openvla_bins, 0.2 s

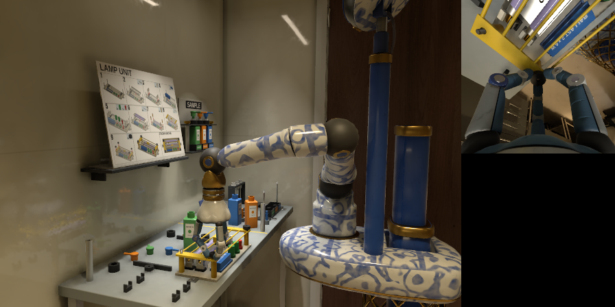R -45 271 990, 0 100 8, 99 1 -11, 20, tips 0 -17 146, 16 9 147, -16 9 146. Base. Camera 430, 0 -100 -8

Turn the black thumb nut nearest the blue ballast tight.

128 128 128 128 127 129 13 128 120 132 139 136 134 118 135 133 128 128 128
